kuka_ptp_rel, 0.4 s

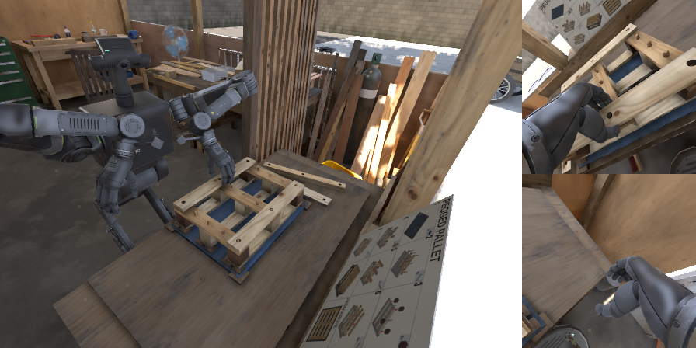R joints 145 39 -118 131 -76 104 -34, 346 -226 211, 0 0 -100, 37 -93 0, 62, tips 15 8 125, 21 85 126, 4 85 126, -12 85 122, -27 88 109. L joints 125 38 -111 134 67 -75 100, 401 101 139, 1 -2 -100, -100 1 -1, 45, tips 15 -18 124, 21 -77 125, 4 -78 125, -13 -78 122, -28 -74 109. Torso joints 247. Base. Camera 980 -443 726, -47 67 -58, 80 60 5

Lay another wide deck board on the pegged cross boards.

R: GRIP(62.4)
L: PTP_REL {A1 -1.22, A2 -0.16, A3 -0.64, A4 0.25, A5 -1.79, A6 0.07, A7 0.88}
L: GRIP(29.8)
